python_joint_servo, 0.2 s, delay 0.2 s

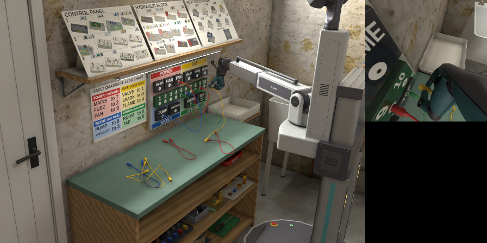R joints 27 93 244 -1 -70 83, 795 -351 219, 49 41 -77, -8 -86 -50, 0, tips 19 35 104, 19 58 104, 7 33 71, -8 29 64, -17 31 57. Torso joints 688. Base. Camera -425 2015 1027, 48 -79 -37, -85 -53 2
arm.servo_j([0.476, 1.620, 0.244, -0.014, -1.215, 1.449])
arm.gripper.move(0.000)
arm.move_thumb(0.019, 0.035, 0.104)
arm.move_index(0.019, 0.058, 0.104)
arm.move_middle(0.007, 0.033, 0.071)
arm.move_ring(-0.008, 0.029, 0.064)
arm.move_little(-0.017, 0.031, 0.057)
torso.move(0.688)
base.move(0.000, 0.000, 0.000)

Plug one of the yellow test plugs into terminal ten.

arm.servo_j([0.469, 1.620, 0.252, -0.021, -1.213, 1.460])
arm.move_thumb(0.018, 0.036, 0.104)
arm.move_index(0.020, 0.053, 0.101)
arm.move_middle(0.007, 0.034, 0.075)
arm.move_ring(-0.009, 0.030, 0.067)
arm.move_little(-0.016, 0.031, 0.062)
